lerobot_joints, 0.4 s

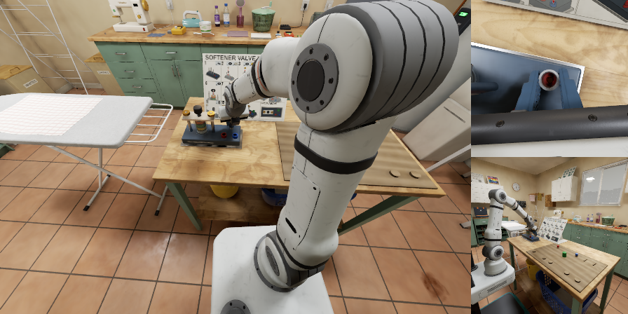R joints -17 8 118 -8 24 -167, 569 138 79, 50 9 -86, 18 -98 1, 23. Torso joints 321. Base. Camera 0 146 527, 63 -3 -77, -5 -100 0
{"j1.pos": -16.5, "j2.pos": 8.3, "j3.pos": 118.2, "j4.pos": -8.3, "j5.pos": 23.6, "j6.pos": -167.4, "grip.pos": 21, "t1.pos": 320.9, "forward.pos": 0.0, "left.pos": 0.0, "turn_left.pos": 0.0}

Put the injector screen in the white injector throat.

{"j1.pos": -16.6, "j2.pos": 9.3, "j3.pos": 119.3, "j4.pos": -9.1, "j5.pos": 21.5, "j6.pos": -166.5, "grip.pos": 0, "t1.pos": 320.9, "forward.pos": 0.0, "left.pos": 0.0, "turn_left.pos": 0.0}
